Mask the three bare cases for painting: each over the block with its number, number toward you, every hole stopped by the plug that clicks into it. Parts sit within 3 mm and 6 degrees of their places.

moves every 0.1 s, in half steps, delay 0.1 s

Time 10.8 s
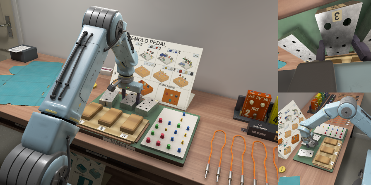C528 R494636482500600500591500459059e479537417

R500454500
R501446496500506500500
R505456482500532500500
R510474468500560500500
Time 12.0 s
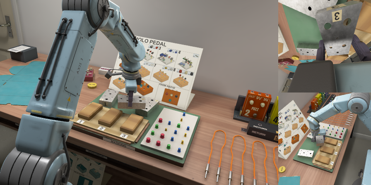C528 R500623464500600500502500400059e470523405

R515500457499576502500
R514500459497574501500
R515500457497576501500
R515500457499576502500
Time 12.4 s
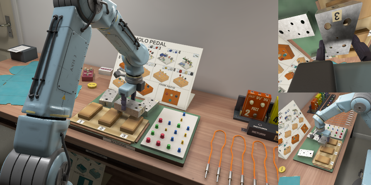C528 R503623455500600500446500416059e466520402

R515500457499574502500
R513500456500576500500
R512500457500576500500
R515500457499576502500
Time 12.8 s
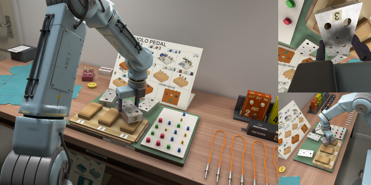C528 R506623445500600500408500460059e463518401

R515502457499576502500
R514502459499574502500
R512502465500562500500
R508504474498546499500
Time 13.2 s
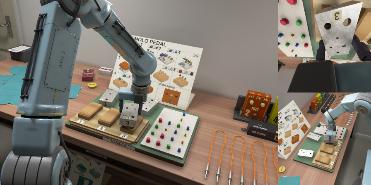C528 R510623436500600500401500517059e459518400

R505502486497526501500
R502500497500508500500
hold
hold
